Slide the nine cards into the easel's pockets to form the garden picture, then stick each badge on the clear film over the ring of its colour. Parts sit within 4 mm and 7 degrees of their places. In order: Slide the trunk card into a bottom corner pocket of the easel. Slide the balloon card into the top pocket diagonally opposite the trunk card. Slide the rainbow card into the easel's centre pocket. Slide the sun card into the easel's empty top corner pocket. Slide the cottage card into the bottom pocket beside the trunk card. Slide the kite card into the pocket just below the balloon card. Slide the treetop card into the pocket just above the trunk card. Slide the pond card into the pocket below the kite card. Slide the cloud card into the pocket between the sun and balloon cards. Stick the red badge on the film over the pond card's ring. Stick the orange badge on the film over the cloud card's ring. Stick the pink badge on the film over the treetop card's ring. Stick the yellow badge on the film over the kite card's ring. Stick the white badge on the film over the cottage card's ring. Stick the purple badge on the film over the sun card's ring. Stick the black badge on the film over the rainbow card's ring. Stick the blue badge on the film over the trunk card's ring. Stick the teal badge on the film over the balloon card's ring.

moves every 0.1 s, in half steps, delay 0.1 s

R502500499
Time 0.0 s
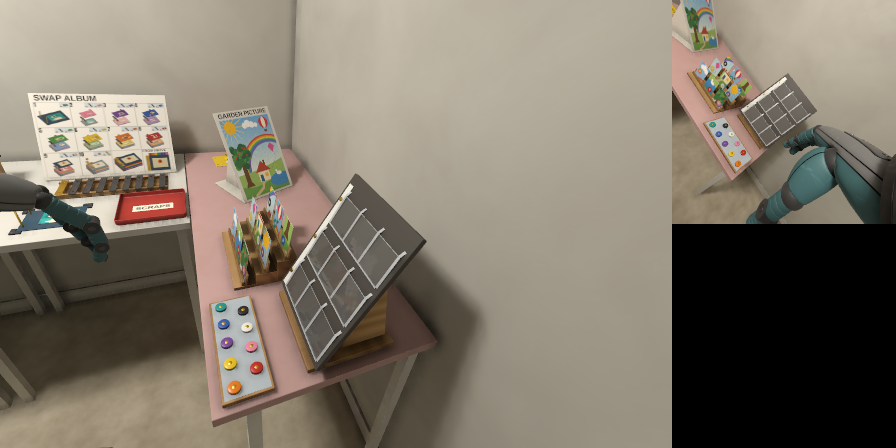C534 R435556304500600500583500556081t513490603i518589604m503590605e339523296

R502494499
R502480499e500482500
R503462501e500464500
R503446501e500448500
R503438501e502444499
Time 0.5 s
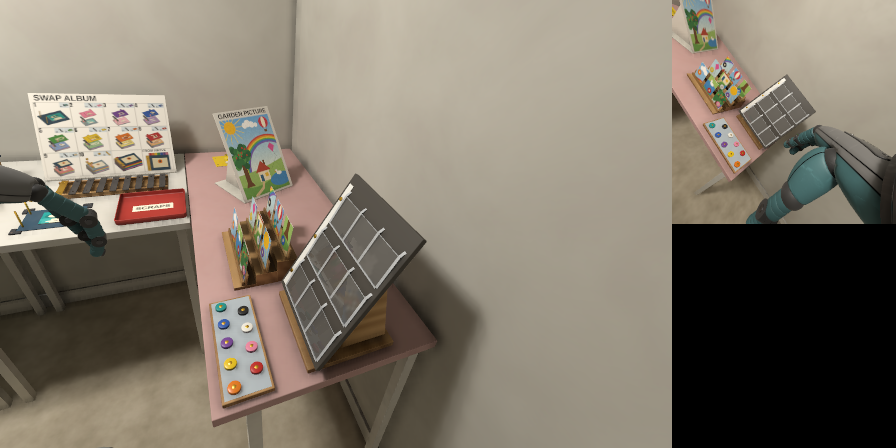C534 R435552304500600500583500556081t513490603i518589604m503590605e339518296

R502438499e502444499
R502448499e500446500
R502466499e498454501
hold
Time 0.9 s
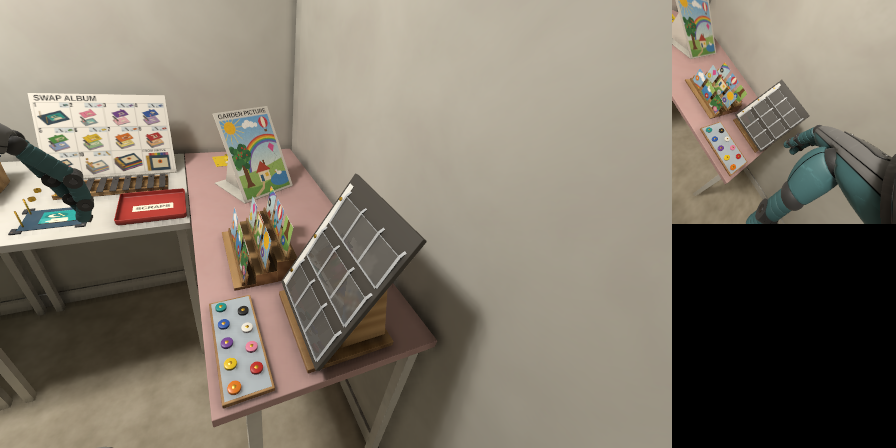C534 R435542304500600500583500556081t513490603i518589604m503590605e339509296

hold
hold
hold
B503500498
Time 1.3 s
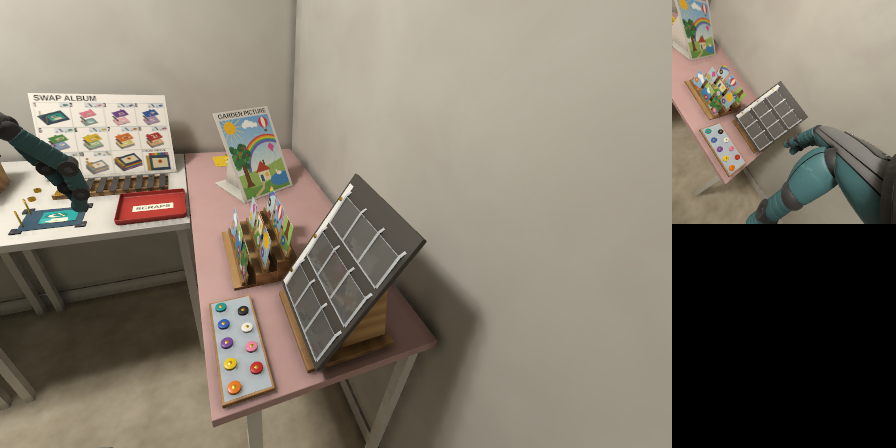C534 R435541304500600500583500556081t513490603i518589604m503590605e339507296

B513502493
B528504486
B542506479
B552507474
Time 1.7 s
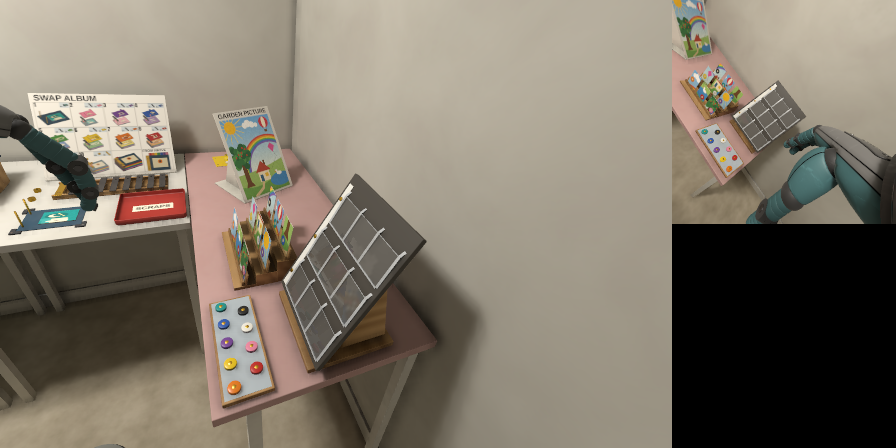C534 R441540306500600500584500554081t513490603i518589604m503590605e347507303

B559507470
B562507469
B561507469
B555507472
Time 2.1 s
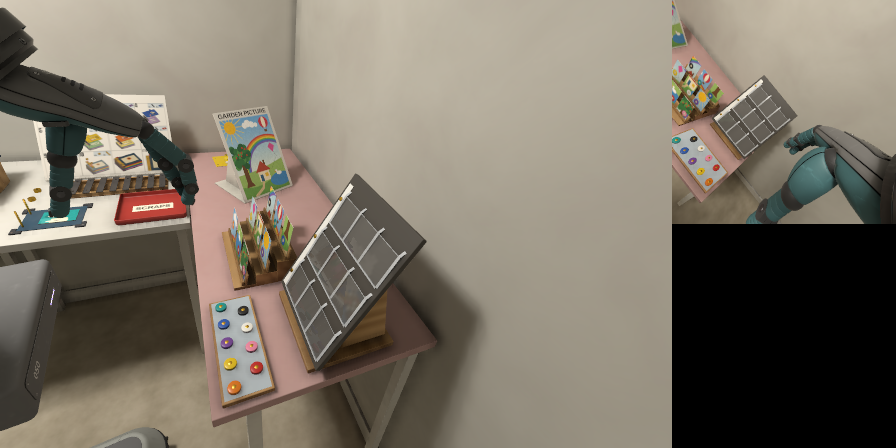C534 R462541314500600500589500547081t513490603i518589604m503590605e368507318

B546506476
B535504482
B521503489
hold
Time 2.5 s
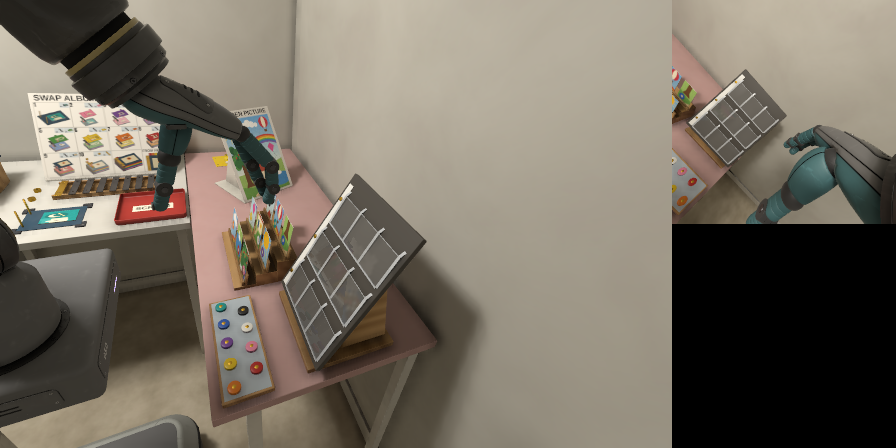C534 R477541318500600500591500541081t513490603i518589604m503590605e381507326

hold
hold
hold
hold
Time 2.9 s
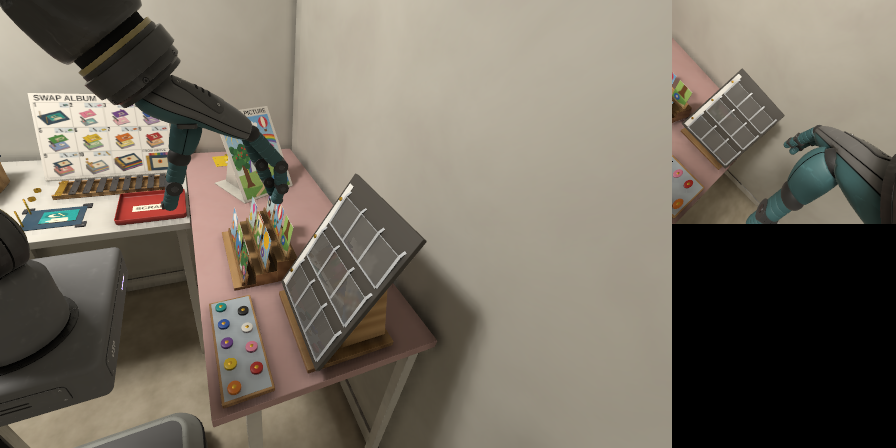C534 R477540317500600500591500540081t513490603i518589604m503590605e381507327

R503514526t500505501i500495501m500495500
R505528554499500503500t500510501i500490501m500489500
R507544583t500511501i500488501m500488500
R510550597500500504500t500512500i500488500m500488500
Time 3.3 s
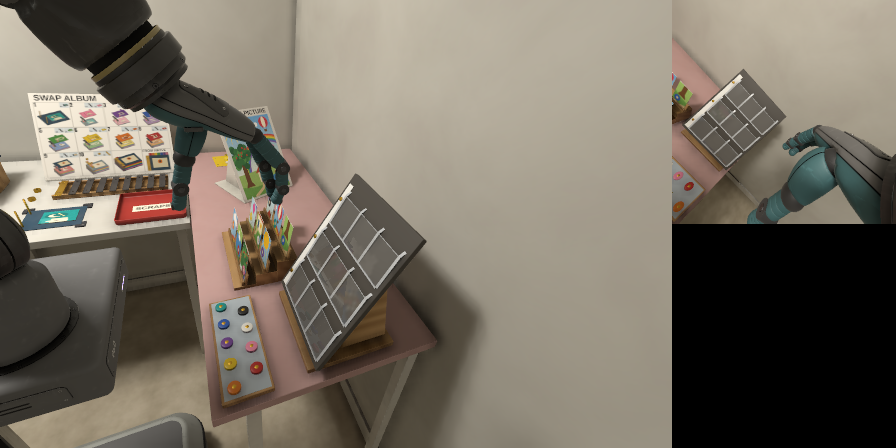C534 R477543323500600500591501540072t513497605i518581606m503582605e380508327

R508556604500500504500t500511500i500489500m500488500
R508558608498500505500t500511500i500489500m500488500
R508562610498500505500t500513500i500489500m500488500
R509564612498500505500t500511500i500488500m500488500
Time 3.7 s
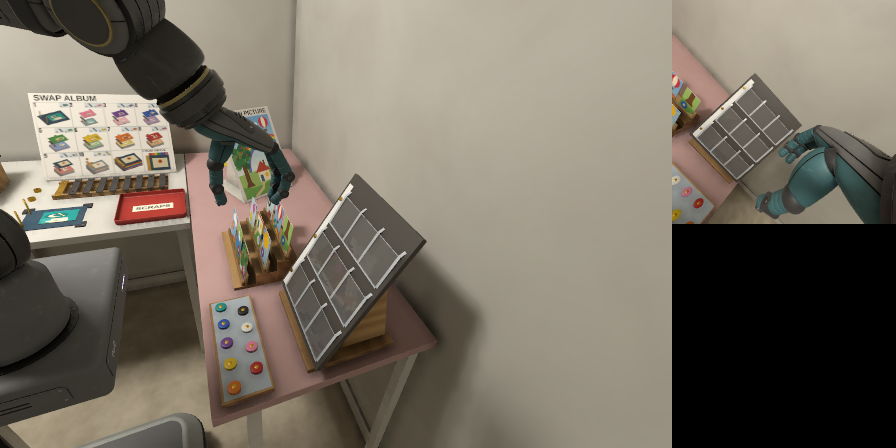C534 R478553340497600498591504540045t513510605i518567606m503567605e380508328

R509566612498500505500t500510500i500488500m500488500
R509566612498500505500t500509500i500494500m500495500
R508568610500500504500t500503500i500496500m500496500
R510570607500500504500t500504500
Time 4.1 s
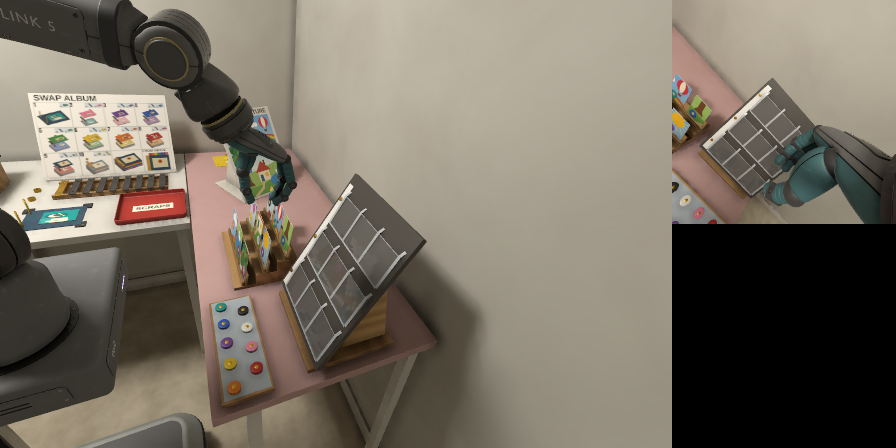C534 R479564359493600496591508540021t513522605i518555606m503556605e386507329

R509574605500500504500t500503499i500496499m500497499
R509576605498500505500t500502500i500499500m500499500
R508578604498500507500
R509580601
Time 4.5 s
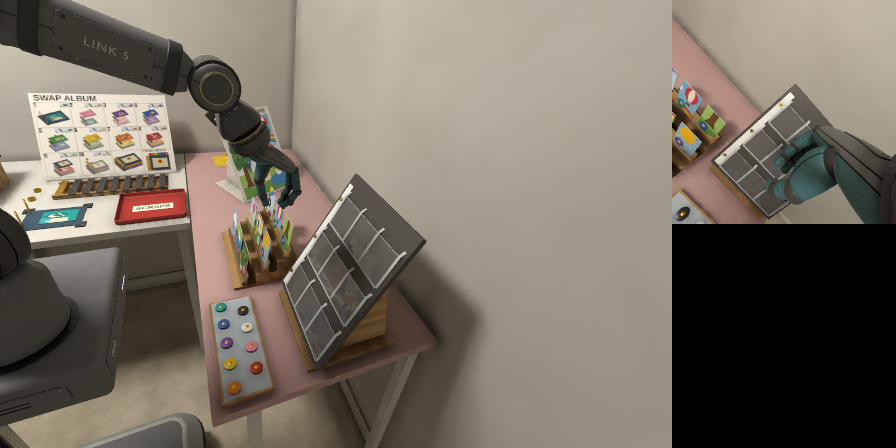C534 R480577377490599495591511540016t513524604i518553605m503554605e400507328

R511580600500500504500
R511580600500500504500
R510576603500500504500
R511574600498500505500
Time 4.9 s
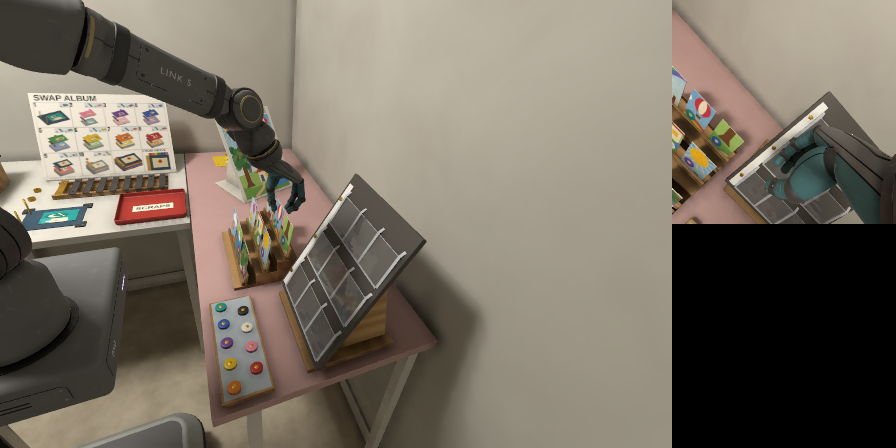C534 R482590395486599494591515540017t513524605i518554606m503554605e418512331

R509568595
R509564582
R506554562500500500500
R503546542500500500500
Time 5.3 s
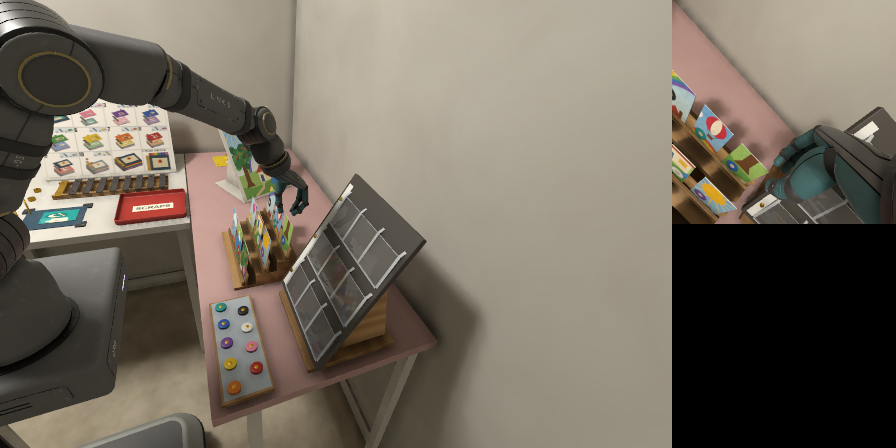C534 R483602411484598493590518540017t513524605i518554606m503554605e429521341

R501530521
hold
hold
hold
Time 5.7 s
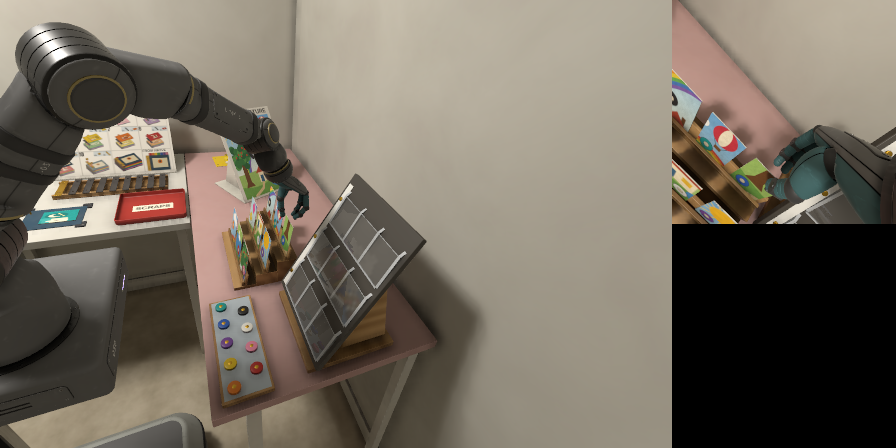C534 R483607415484598493590518539017t513524605i518554606m503554605e431523344

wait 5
R502498499
hold
R501498497
R501498497
hold
hold
R506508498t500503500i500496500m500497500
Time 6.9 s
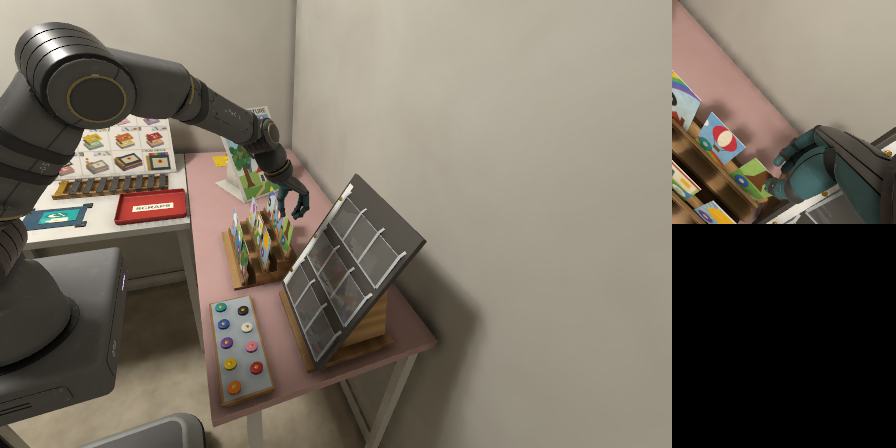C534 R483606415484598493590518540017t513524605i518554606m503554605e431523344

R508518497t500506500i500493500m500494500
R505526496
R500526496t500506500i500493500m500494500e511510500
R498524494t500506500i500493500m500494500
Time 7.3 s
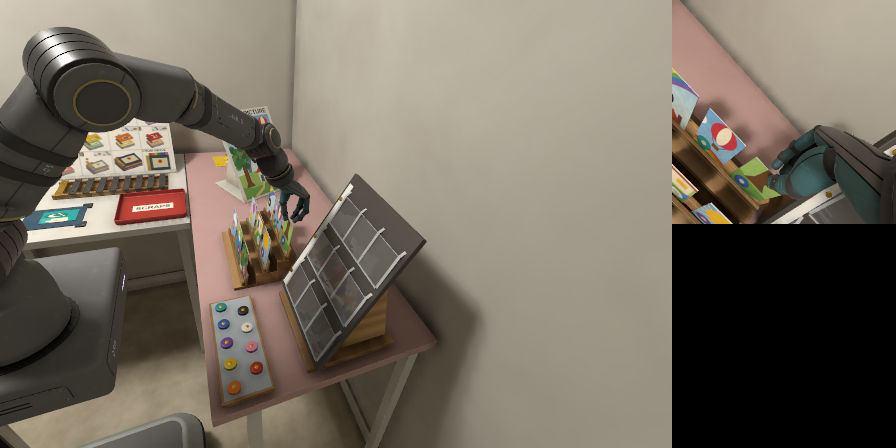C534 R483610414484598493590518540005t513530605i518547606m503548606e432524344

R499518496t500505500m500494500
R499510498m500499499
Rt500505498i499496499m500499499
Rt501510496i499494498
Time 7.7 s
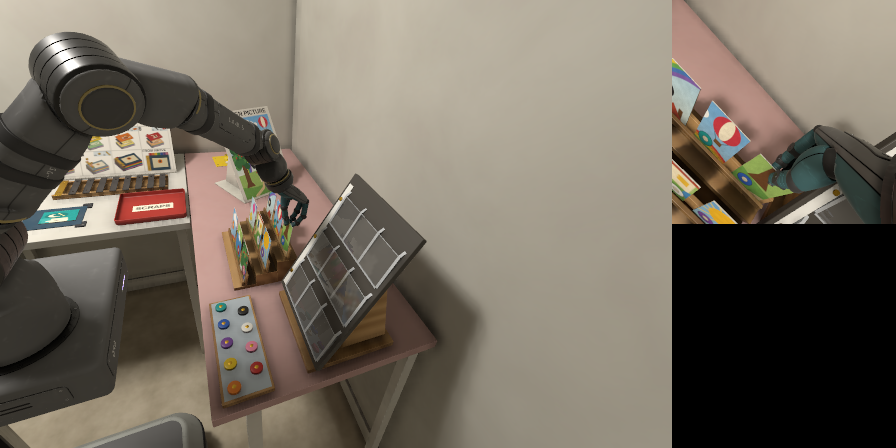C534 R483612414484598493590518540000t513533605i518543606m503544605e433525344

Rt501511495i499492497m500497498
hold
Rt501511496i499491496m500496498
R502490499m500497499
R504476500i500492497
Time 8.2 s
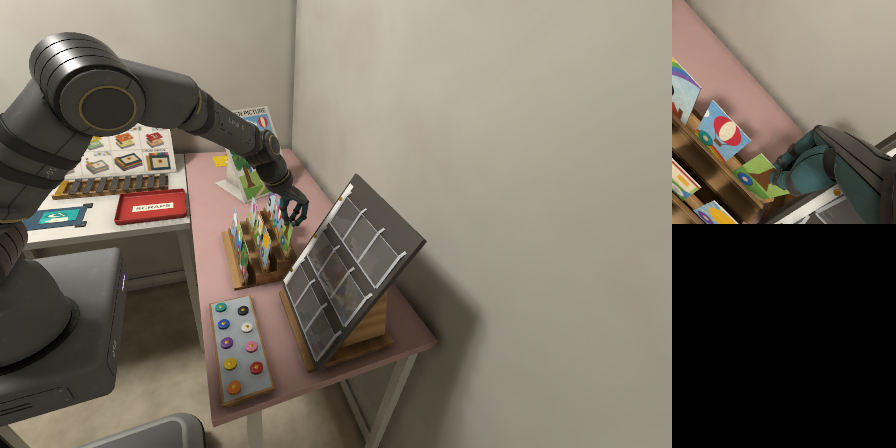C534 R483612414484598493590518539000t512533604i517542605m503543604e433525344

R507456502
R511442500
R512444491
R513450476499502498500
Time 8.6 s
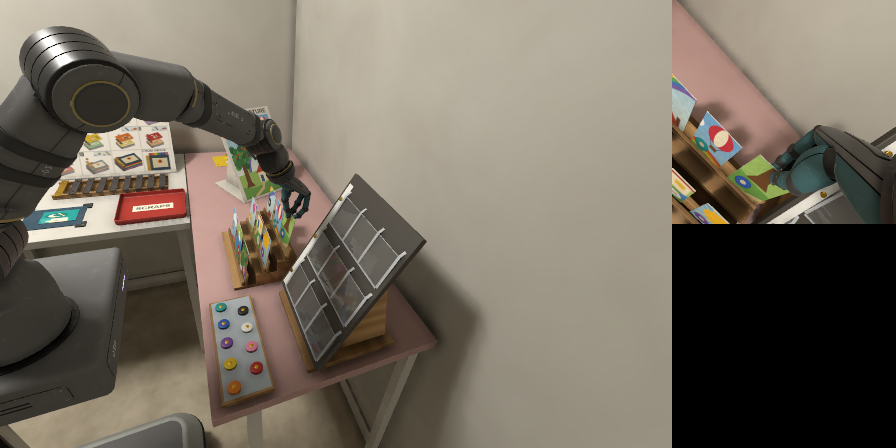C534 R485604414484598493590517539000t512533604i519542605m503544605e432523342

R513460444499504492500
R521466411500508487500
R528470390500512483500
R534474383500514483500
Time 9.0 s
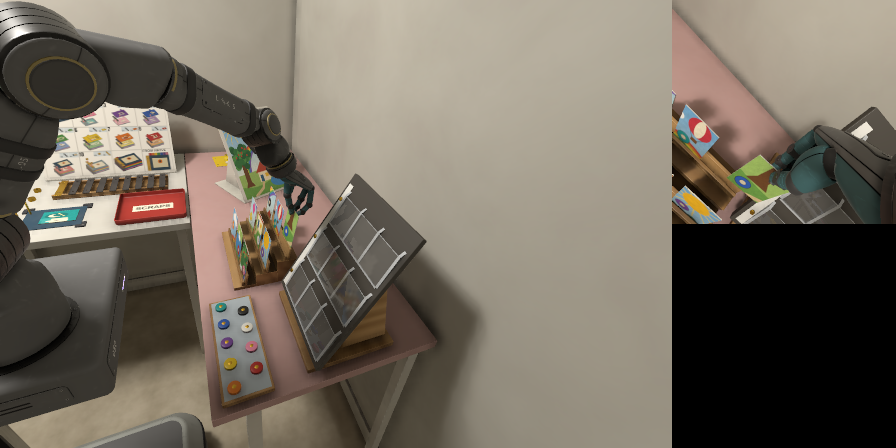C534 R488598402490599494593512536000t512533604i519542605m503544605e425517336

R537482393498512484500
R538492407500510487500
R534504436499506492500
R528514460
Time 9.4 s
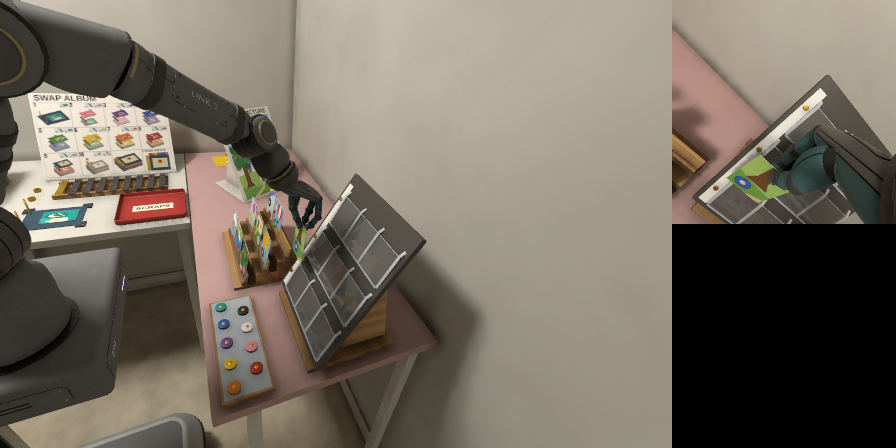C534 R494596386498600494595504530000t512533604i519542605m503544605e419513331

R517514483
R510508492
hold
hold
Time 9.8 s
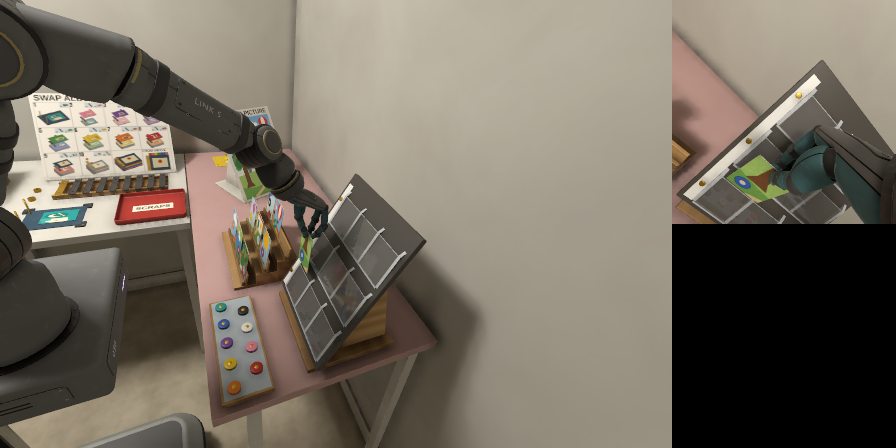C534 R497598384498600494595503530000t512533604i519542605m503544605e421513331

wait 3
R510514498499512498500
R519530499497520499500
R518534502497520499500
R511528502
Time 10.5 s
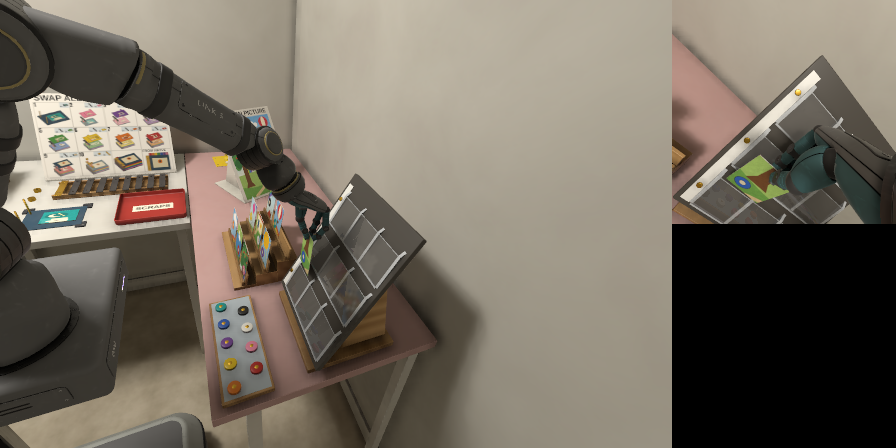C534 R498601384498600493597503523000t512533604i519542605m503544605e423515333

R504516505t503512496m501496498
R500508506500498500500
R501506504505490502500
R506506498510482505500
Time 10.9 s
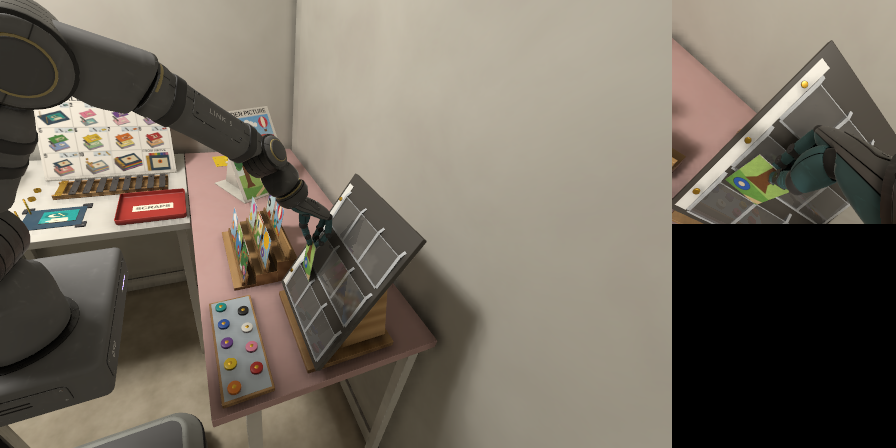C534 R499604385498600493598503521000t513533604i519542605m504544605e425516334

R506508493510484505500
R504510492
R500510496503496501500
R499504498
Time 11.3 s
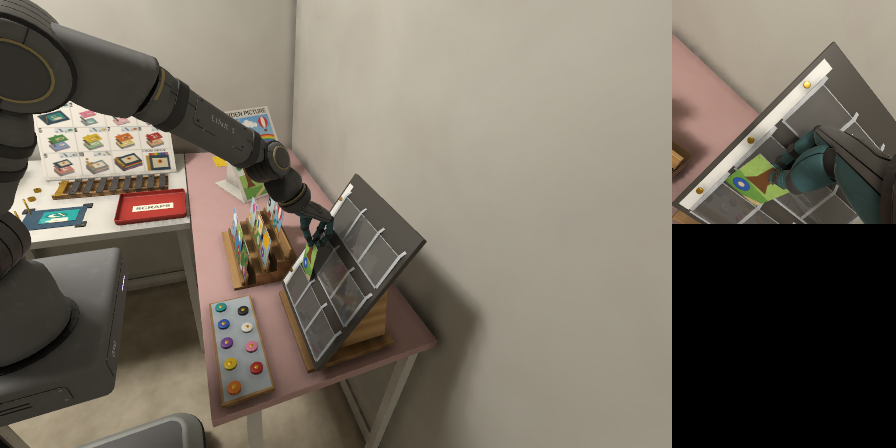C534 R500605384496600497596504528000t513533605i519542605m504543605e426516332

hold
hold
hold
R502492499
R504484500499502498500
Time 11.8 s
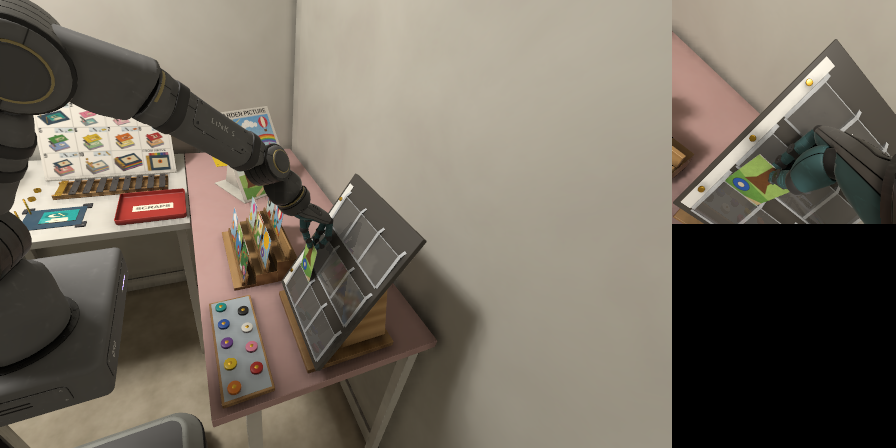C534 R500605384496600498596504529000t513533605i519542605m504543605e426516332

R499480498497510492500
R494482496494518485500
R494492496495516487500
R497504499
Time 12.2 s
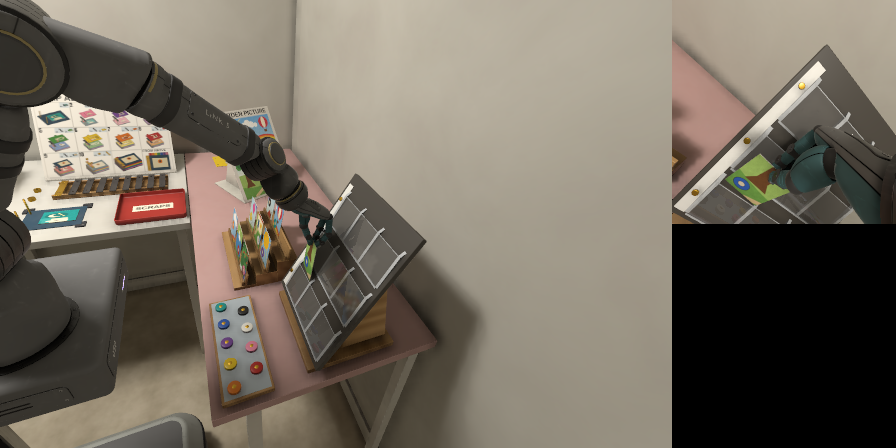C534 R499602384502600496598499522000t513533605i519542605m504543605e422515334

R501508504e505502502
R500508506500500500500e508504499
R503506503505490502500
R506506498510482503500
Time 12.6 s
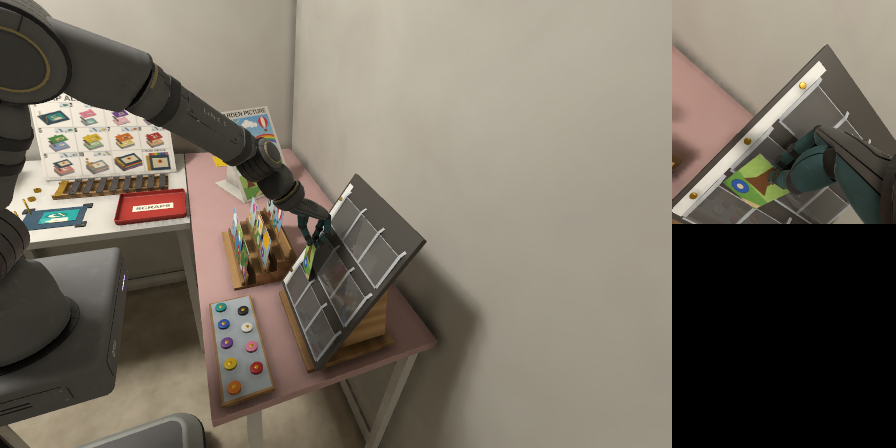C534 R499604385503600496598498522000t513533605i519542605m504543605e423515334

R506508493510482503500
R502510493
hold
hold
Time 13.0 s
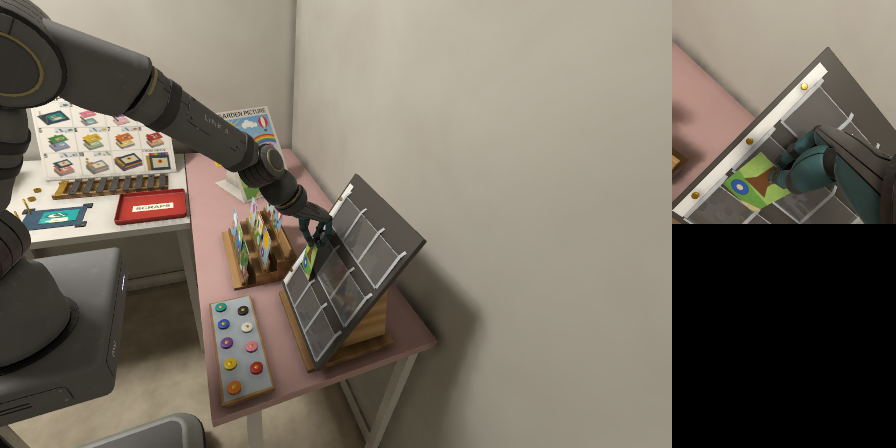C534 R500604384502600500596498529000t514534604i519542606m504543605e424515332

Rt501511496i498491496
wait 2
R501500497
R499492498
R497484497
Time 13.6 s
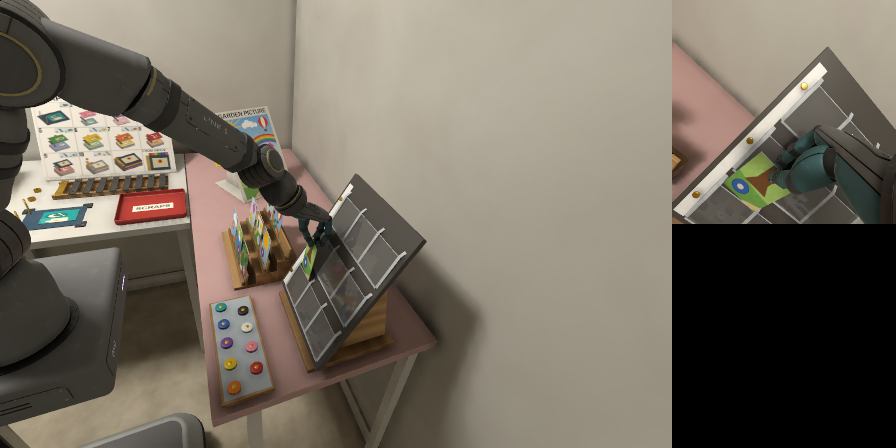C534 R500604384502600500596498529000t513534604i518543606m504543605e423515332

R494478496
R494482496
hold
hold
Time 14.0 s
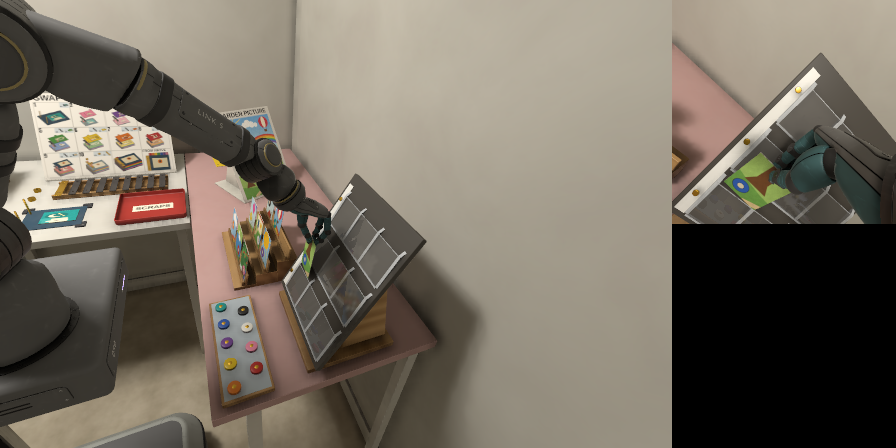C534 R499601384502600500596498529000t513534604i518543605m504543605e422514331

hold
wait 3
R500500500496500495500
R500502500495498491500
R501506502
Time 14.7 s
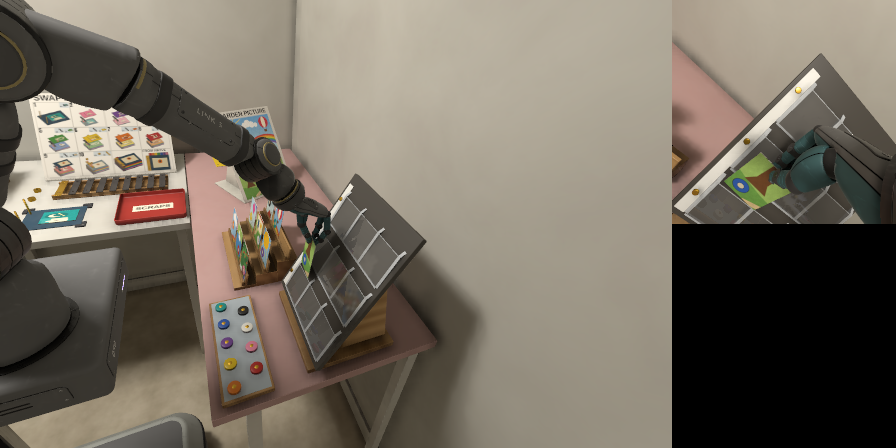C534 R499601384504600499595497530000t513534604i518543605m504543605e421514332

R501510504
R501510504499500498500
R500508506502498499500
R503506503505490502500
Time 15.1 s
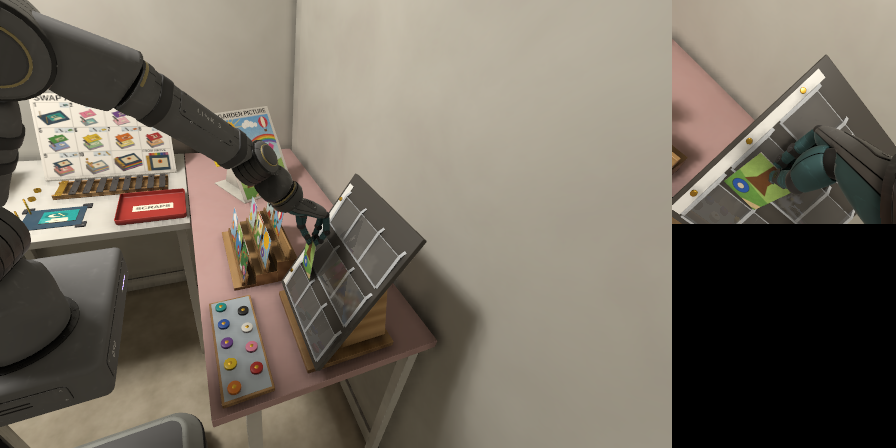C534 R499603384506600498595495530000t513534604i518543605m504543605e421514333

R508506497510482505500
R506506493510484503500
R502508493
hold
